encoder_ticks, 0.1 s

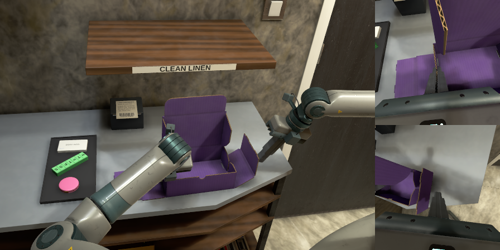R joints 91 56 -98 114 -97 59 -106, 612 -223 66, 28 32 -90, -18 -91 -38, 0. L joints 62 28 -67 107 42 -88 57, 689 88 19, 51 -10 -86, -20 -98 0, 2. Torso joints 663. Base. Camera -70 409 827, 72 -37 -59, -42 -90 6
3084,2680,939,3351,942,2719,846,0,2755,2370,1284,3267,2527,1048,2694,2,663,0,0,2048

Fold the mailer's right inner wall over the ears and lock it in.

3085,2678,938,3347,944,2722,844,0,2743,2367,1275,3254,2520,1056,2695,0,662,0,0,2048
